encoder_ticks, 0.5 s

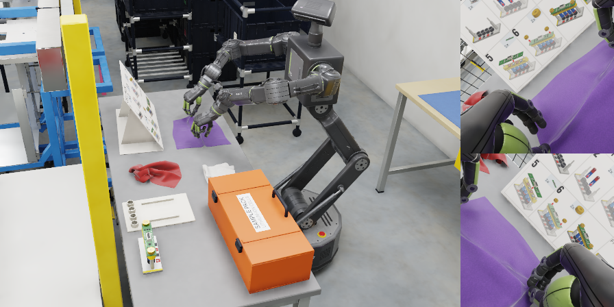R joints 73 35 -81 97 44 -66 56, 568 -98 54, 4 1 -100, 98 21 4, 0, tips 16 45 122, 23 56 124, 6 55 124, -10 43 56, -22 42 51. L joints 102 30 -122 98 54 -46 80, 562 98 52, 3 -2 -100, -98 18 -3, 20, tips 15 -30 124, 24 -64 125, 6 -64 125, -10 -40 66, -21 -39 59. Torso joints 418. Base. Camera 965 2027 1257, -22 -80 -55, -97 25 3
2876,2443,1123,3153,2551,1298,2681,0,16,45,122,23,56,124,6,55,124,-10,43,56,-22,42,51,3208,2387,662,3167,2662,1519,2958,20,15,-30,124,24,-64,125,6,-64,125,-10,-40,66,-21,-39,59,418,0,0,2048

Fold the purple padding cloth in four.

2876,2443,1123,3153,2551,1298,2681,0,17,56,117,22,50,122,6,49,121,-11,43,56,-21,42,51,3201,2382,666,3174,2639,1501,2990,36,15,-22,124,24,-71,125,6,-71,125,-10,-40,65,-21,-38,58,418,0,0,2048
